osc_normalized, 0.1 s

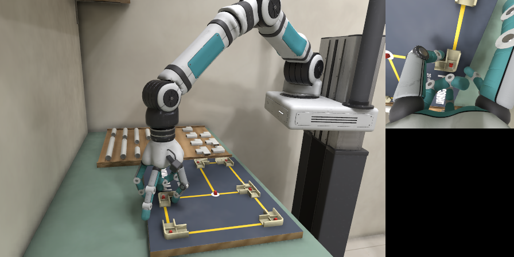R 539 439 34, -3 1 -100, 85 -53 -3, 61, tips 0 -31 146, 111 -36 130, 25 34 146, -25 34 146, 20 6 93. Base. Camera 468 1035 387, 1 -96 -28, -100 -1 3

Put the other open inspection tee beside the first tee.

[0.001, 0.000, 0.041, 0.000, 0.000, 0.000, 0.21, 0.000, 0.000, 0.000, 0.000, 0.000, 0.000, 0.000, 0.000, 0.000, 0.000, 0.000, 0.000, 0.000, 0.000, 0.000, 0.000, 0.000, 0.000]
